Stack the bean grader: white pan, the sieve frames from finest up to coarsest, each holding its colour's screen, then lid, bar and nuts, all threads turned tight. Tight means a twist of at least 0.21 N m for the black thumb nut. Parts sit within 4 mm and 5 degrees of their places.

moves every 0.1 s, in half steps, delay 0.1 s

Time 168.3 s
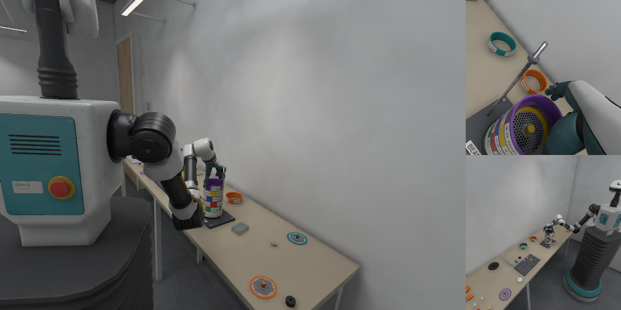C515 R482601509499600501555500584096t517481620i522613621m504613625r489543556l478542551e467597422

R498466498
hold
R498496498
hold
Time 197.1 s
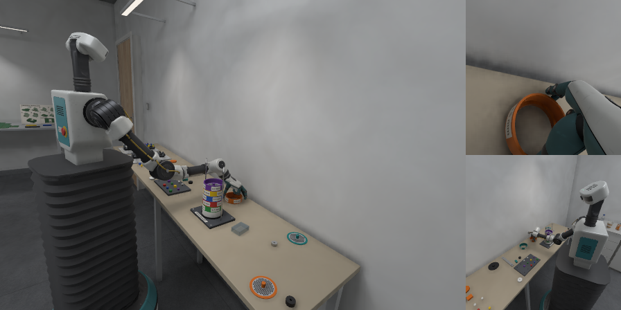C515 R510643554500600500599500511096t515482621i522614621m504613625r490540566l478539560e419590506

Ri501489504
Rt500501501i501496502m501496500
Rt500510503i500492503l501500499
Rt500522505i499486504m500492501r500500497l501500497
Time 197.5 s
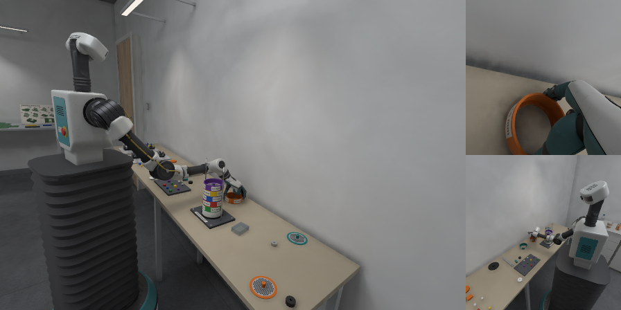C515 R510643554500600500599500511096t515485622i524607624m506602625r490540566l478539560e419590506

Rt501525506
Rt501519505i499488503m500494501r500500497l501500497
Rt501516504i499490503m500495500r500500497l500500497
R496498497t501510503i499493502m500499500
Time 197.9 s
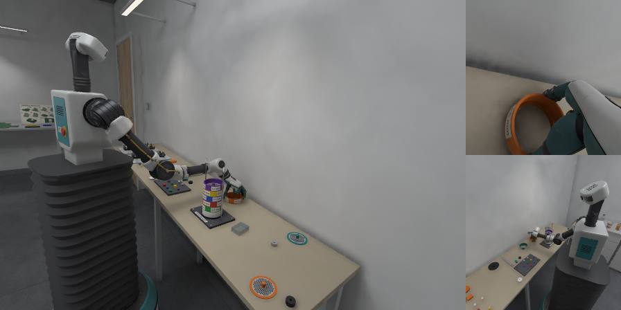C515 R511643554501600500599499511096t515486622i524605624m506601626r491540562l479539556e419590506

R496486497r499501499l500501499
R496466499
R498436502500498500500
R497408504500496500500
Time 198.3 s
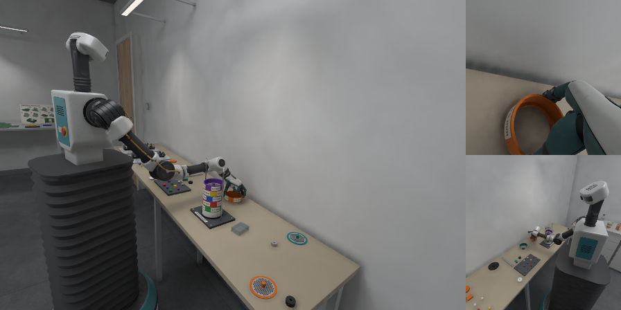C515 R510639554500600500599500511096t515486622i524604625m506601626r490541561l479540555e419591506

R499392508500492500500
R498388512500484500500
R500390512500476500500t501511503i499495501r500500501l500500501
R505392509500472502500
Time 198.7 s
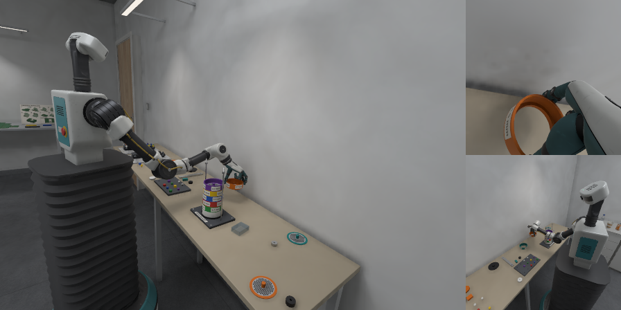C515 R510618556501600500598499520096t515486622i524604625m506601626r490541561l479540555e422589505

R512398502500468502500
R518410488500464500500
R522430475500462500500t501512503
R525450465500464500500t501513504m500499500
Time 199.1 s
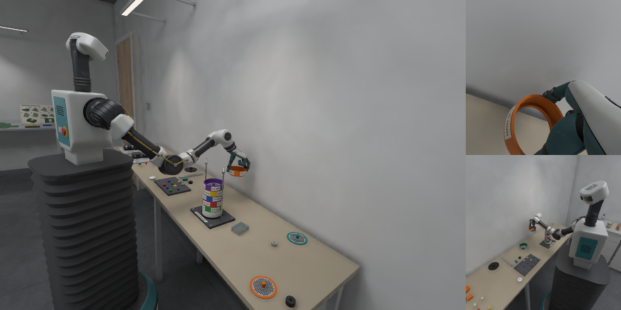C515 R514599555500600500591500542096t516487623i523604625m506601626r490541562l478540556e430582503

R525468465500468500500t500514504i500494502m500498500r500500499l501500499
R520482471500476500500t500515504i500493502m500497500
R513490480502484500500t500517504
Rt500517504i500491502m500495500r500501499
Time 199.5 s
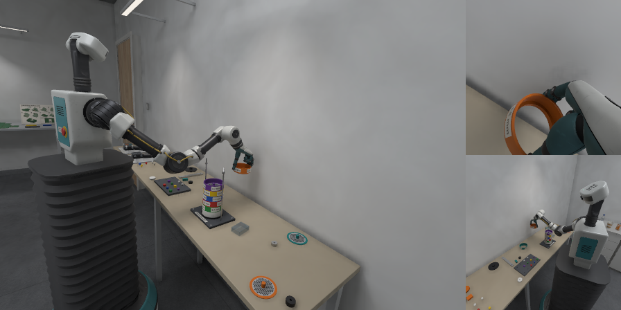C515 R519594549500600500580500560096t516488623i523605625m506602626r490541561l479540555e437577495

Rt500517504i500490503m500493501l500501499
Ri499489503m500491501r500501498
Rt500518504i499488503l500501499
Rt500520504i499487503l500500499
